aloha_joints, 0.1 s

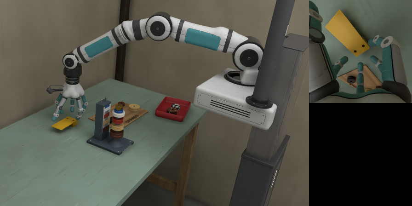R joints -20 75 50 0 55 106, 724 248 55, 0 0 -100, 8 -100 0, 112, tips 0 -119 128, 43 -14 146, 22 30 147, -22 30 146, -43 -14 147. Torso joints 788. Camera -269 1315 789, 43 -80 -41, -85 -52 12
[-0.356, 1.314, 0.865, 0.002, 0.959, 1.846, 0.71, 0.000, -0.119, 0.128, 0.043, -0.014, 0.146, 0.022, 0.030, 0.147, -0.022, 0.030, 0.146, -0.043, -0.014, 0.147, 0.788]

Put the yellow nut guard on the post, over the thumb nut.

[-0.359, 1.348, 0.833, 0.001, 0.958, 1.831, 0.72, 0.000, -0.123, 0.124, 0.043, -0.013, 0.146, 0.022, 0.029, 0.147, -0.022, 0.030, 0.146, -0.043, -0.014, 0.147, 0.788]
